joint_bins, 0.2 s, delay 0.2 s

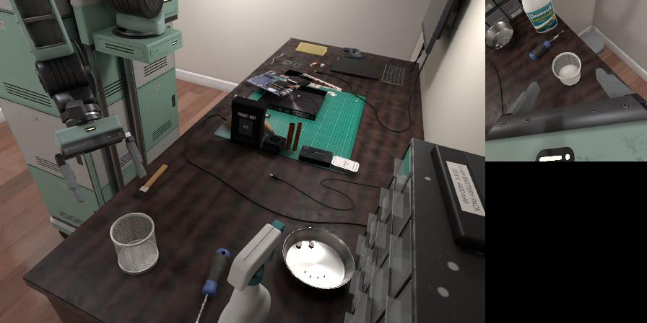R joints 89 46 17 131 135 31 -8, 456 -535 167, 62 -31 -73, -44 -90 0, 110. Torso joints 746. Camera 837 -857 590, -27 74 -62, 92 40 7

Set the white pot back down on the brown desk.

128 128 128 128 128 128 128 255 128
